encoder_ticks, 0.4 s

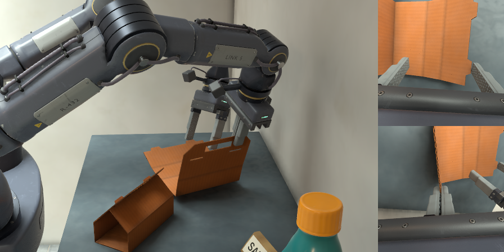R joints -3 55 17 56 -13 75 5, 602 -59 149, -8 35 -93, -20 91 36, 1. L joints 0 63 13 51 -14 88 25, 571 109 82, -34 -23 -91, -22 96 -16, 110. Torso joints 469. Base. Camera 209 -1032 581, 26 90 -36, 96 -28 0
2019,2673,2244,2689,1899,2899,2109,1,2048,2767,2194,2626,1888,3045,2337,110,469,0,0,2048

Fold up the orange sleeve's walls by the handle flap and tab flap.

1925,2729,2244,2640,1828,2952,2005,0,2161,2731,2224,2719,2031,3055,2418,59,469,0,0,2048
